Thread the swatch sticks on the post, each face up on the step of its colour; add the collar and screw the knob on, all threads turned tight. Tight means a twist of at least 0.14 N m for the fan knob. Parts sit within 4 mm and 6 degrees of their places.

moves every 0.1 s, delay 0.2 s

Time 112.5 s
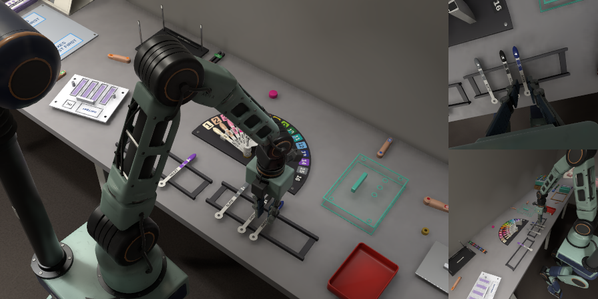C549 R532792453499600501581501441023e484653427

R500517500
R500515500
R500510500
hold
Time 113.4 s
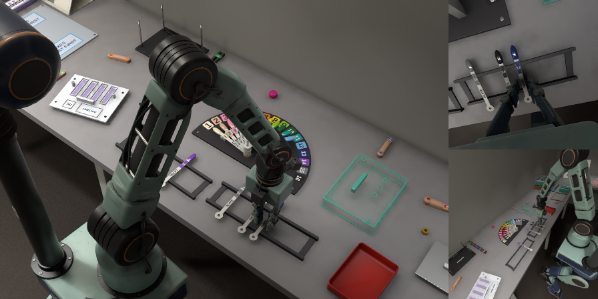C549 R532799453499600501581501441023e489657431

hold
hold
hold
R500497500
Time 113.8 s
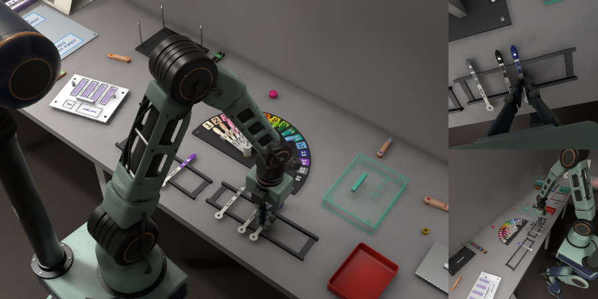C549 R532799453499600501581501442010e489657431

R500490500
R500478503500502500500
R500465507500503500500
R500461516500507500500
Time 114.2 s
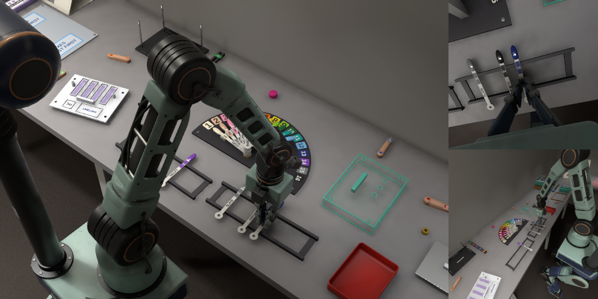C549 R532796453499600501581501441009e486654429

R501462529500512500500
R502471538499516500500
R502483542500518501500
R502493544500519501500
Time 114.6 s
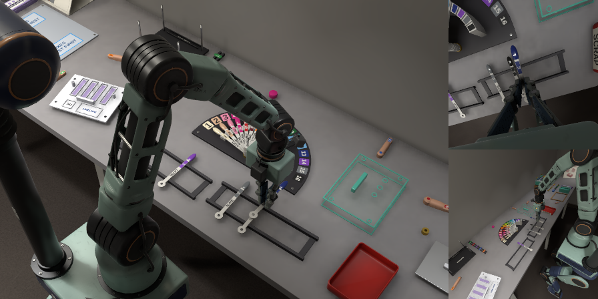C549 R532780462500600501572500431009e478652427

R502498543500519500500
R502500544501519500500
R502501543501519500500
R502501543501519500500
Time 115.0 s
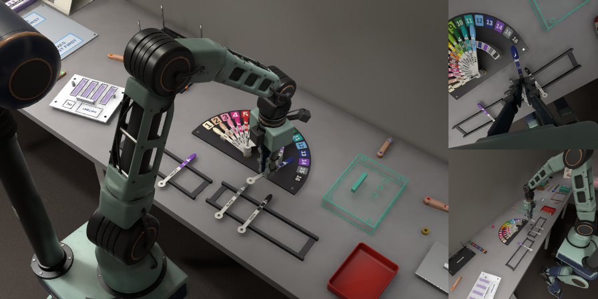C549 R533776479499600499552500415009e479654434

R502501543501519499500
R502503541501518499500
R502505539501517500500
R502507531501513500500
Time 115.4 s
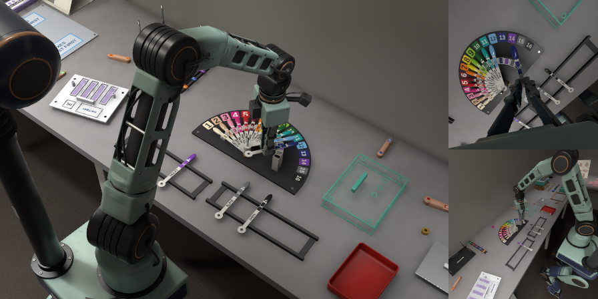C549 R534777500499600500522500402009e482662449

R501509519500508500500
R500508508501504499500
R500504502501502499500
hold
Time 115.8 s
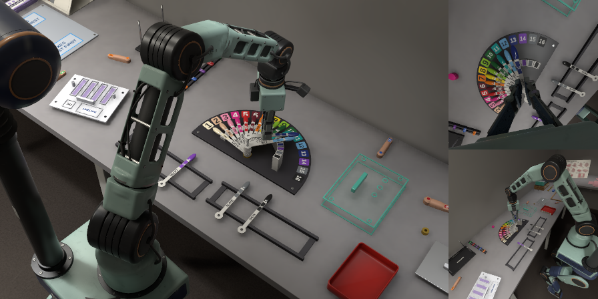C549 R534780511499600500505500400009e483667456

hold
hold
R500502500
R500505500500499500500
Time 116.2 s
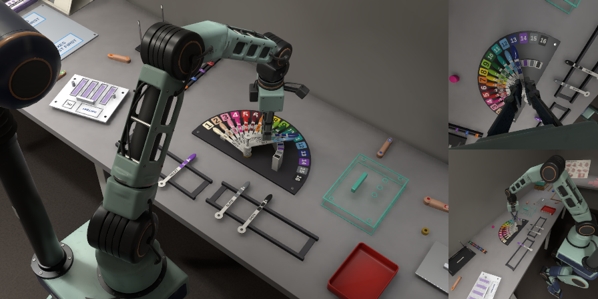C549 R534781512500600501504501400009e483667456

R500509500
R500511500e500505507
R500512500
R500513500
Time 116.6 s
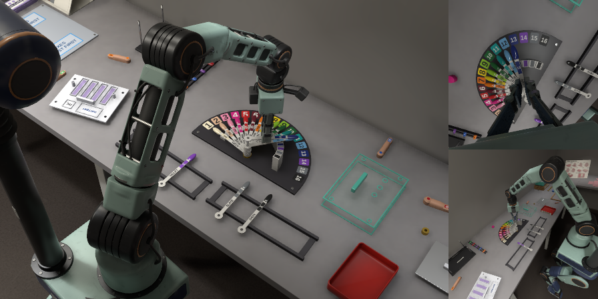C549 R534784512500600501505501400009e483668457

R500511500
R500508500
R500504500
hold
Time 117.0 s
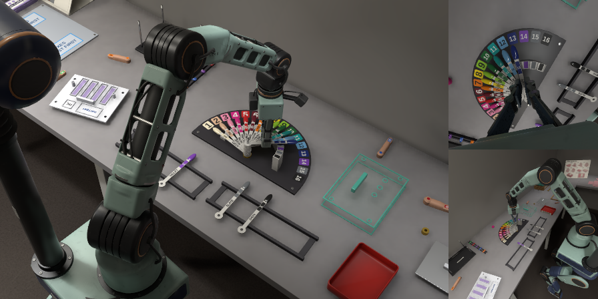C549 R534788512500600501505501400009e484670459

R500500500
hold
R500500500500500500514
hold
hold
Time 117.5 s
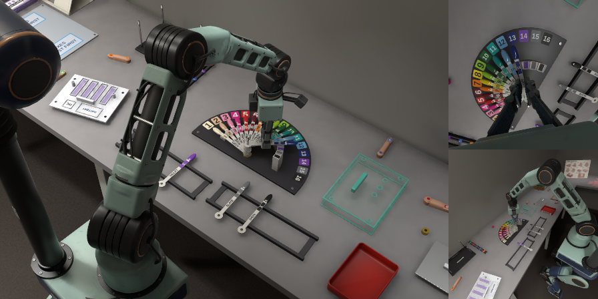C549 R534789512500600501505501400010e484670459

hold
R500499500
R500494500
R499486500
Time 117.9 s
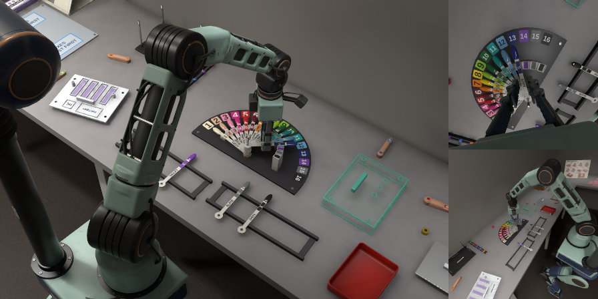C549 R534789512500600501505501400023e484670459

R492476498500497500500
R482472495500493500500
R468479491500488501500
R457492488499484501500
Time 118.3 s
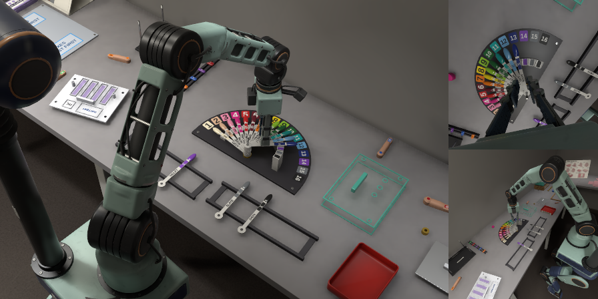C549 R532782511500600501508501400023e482667457

R453499487499482500500
R452500487500481500500
R453500486500482500500
R453500486499482501500
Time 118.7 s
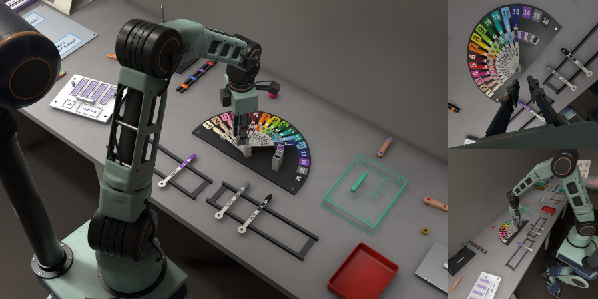C549 R511778505500600501536501407023e471657445

R452501487499482501500
R453503487500482501500
R453507486500482500500
R454512487499482500500
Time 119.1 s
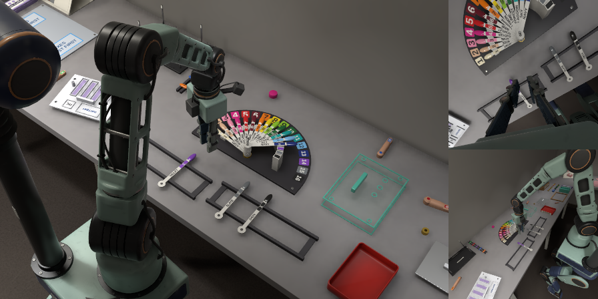C549 R490779499500600501560501420023e465652436

R461521489499485501500
R471526492500489501500
R484523495500494501500
R494517498
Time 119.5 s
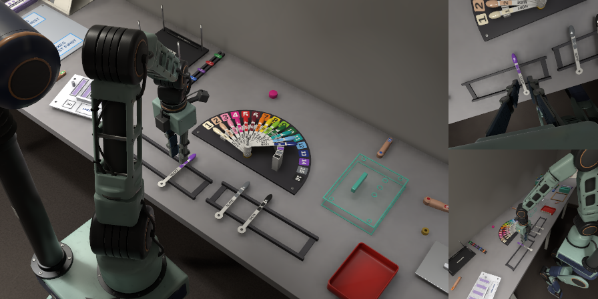C549 R474785495500600500575500434023e462652435

R500509500
R501503500500500500500
hold
hold
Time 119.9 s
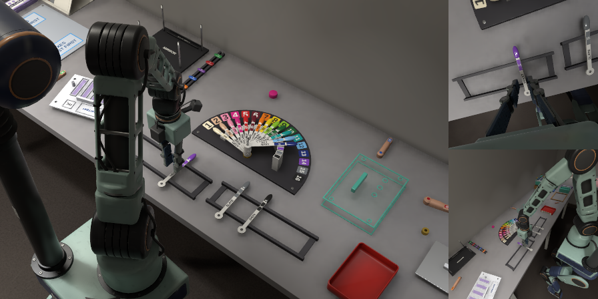C549 R472792494500600500578501437023e461654440

hold
R500503500
R500507500
R500513500
R501517500
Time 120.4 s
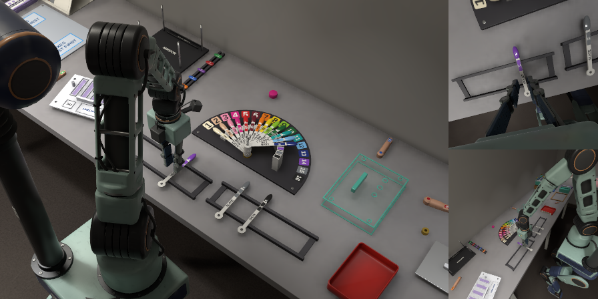C549 R472792494500600500578501437023e461654440

R501516500
R500510499
R500504499
R500501500
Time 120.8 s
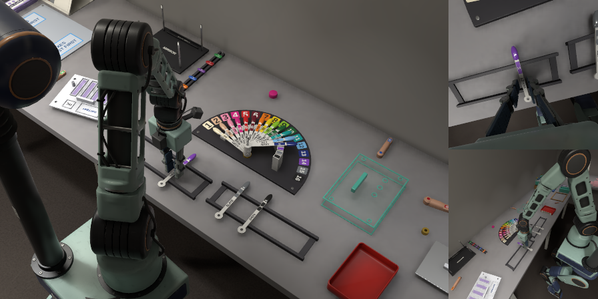C549 R472799494499600500578501437023e462656445

hold
R500500500500500500477
R500500500
hold
hold
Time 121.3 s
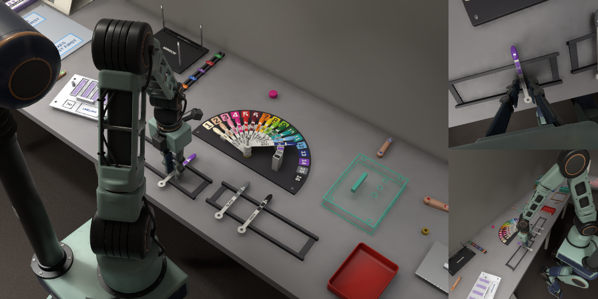C549 R472799494499600500578501437023e463657446

hold
hold
R500499500
R500493500
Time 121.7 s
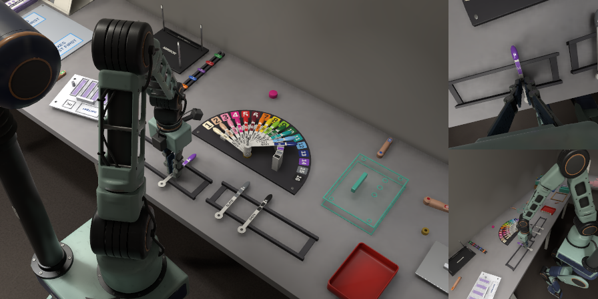C549 R472799494499600500578501437009e463657446

R501485500500501500500
R504473501500502500500
R509462503500505500500
R520461505499510500500
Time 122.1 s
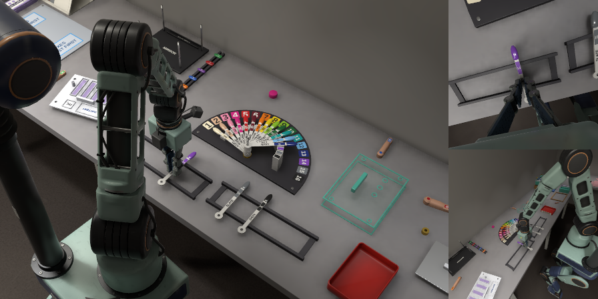C549 R472796494499600500577501437009e462655443

R531466508499515500500
R537477510500517500500
R540487510500519500500
R540495510500519500500
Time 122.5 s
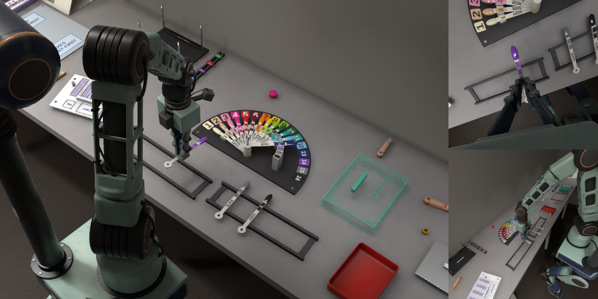C549 R482779497500600500565501424009e463651434

R540499510500519500500
R540500510500519499500
R540501510500519499500
R539501510500518499500
